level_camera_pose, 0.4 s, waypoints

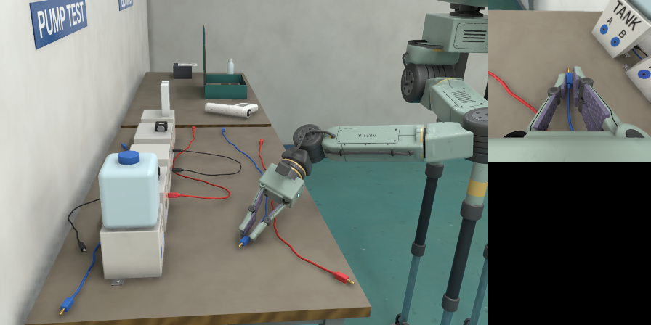R 25 486 856, -54 57 -62, -84 -31 46, 11. Base. Camera 512, 1 36 93, 100 -2 0
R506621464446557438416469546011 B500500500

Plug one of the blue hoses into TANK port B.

R503606462440557445422473557000
